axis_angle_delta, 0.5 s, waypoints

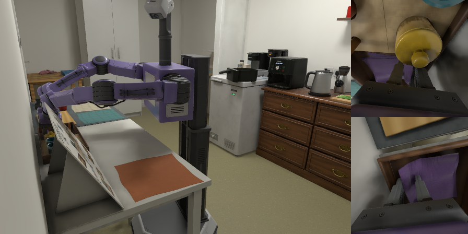R 640 -165 31, 13 2 -99, -97 -19 -13, 30. L 624 -89 36, 19 -36 -91, 97 19 13, 30. Base. Camera 412 1187 503, -32 -90 -31, -94 33 1

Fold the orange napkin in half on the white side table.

right position: -1.2 -0.3 5.5; rotation: 0.24 -0.97 -0.04 1.1
left position: -1.2 -0.2 5.6; rotation: -0.01 -1.00 -0.09 0.9
base: 0.0 0.0 0.0
